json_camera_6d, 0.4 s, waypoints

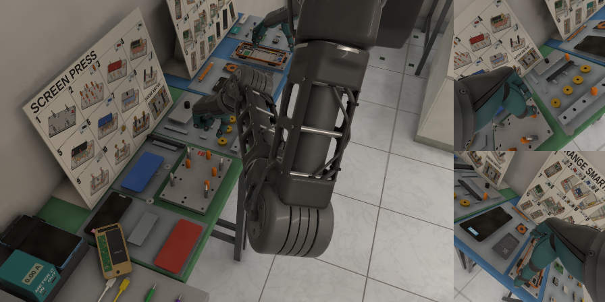R 147 -328 1279, -2 68 73, -98 -16 13, 96, tips 15 -12 123, 21 106 124, 4 106 125, -13 107 122. L -36 -52 1025, -2 68 74, 84 40 -35, 12, tips 15 -28 124, 15 -66 125, 6 -43 74, -10 -40 66. Base. Camera 801, 2 -68 -73
{"right": {"position": [0.147, -0.328, 1.279], "rotation": [-0.209, 0.713, -0.669, -0.978, -0.163, 0.132], "gripper": 0.096, "thumb": [0.015, -0.012, 0.123], "index": [0.021, 0.106, 0.124], "middle": [0.004, 0.106, 0.125], "ring": [-0.013, 0.107, 0.122]}, "left": {"position": [-0.036, -0.052, 1.025], "rotation": [0.537, -0.615, 0.578, 0.843, 0.405, -0.353], "gripper": 0.012, "thumb": [0.015, -0.028, 0.124], "index": [0.015, -0.066, 0.125], "middle": [0.006, -0.043, 0.074], "ring": [-0.010, -0.040, 0.066]}, "base": [0.000, 0.000, 0.000]}

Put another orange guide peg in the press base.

{"right": {"position": [0.147, -0.328, 1.279], "rotation": [-0.209, 0.713, -0.670, -0.978, -0.163, 0.131], "gripper": 0.096, "thumb": [0.015, -0.012, 0.123], "index": [0.021, 0.106, 0.124], "middle": [0.004, 0.106, 0.125], "ring": [-0.013, 0.107, 0.122]}, "left": {"position": [0.058, -0.108, 1.103], "rotation": [0.544, -0.612, 0.574, 0.839, 0.406, -0.362], "gripper": 0.012, "thumb": [0.015, -0.028, 0.124], "index": [0.015, -0.066, 0.125], "middle": [0.006, -0.043, 0.074], "ring": [-0.010, -0.041, 0.065]}, "base": [0.000, 0.000, 0.000]}
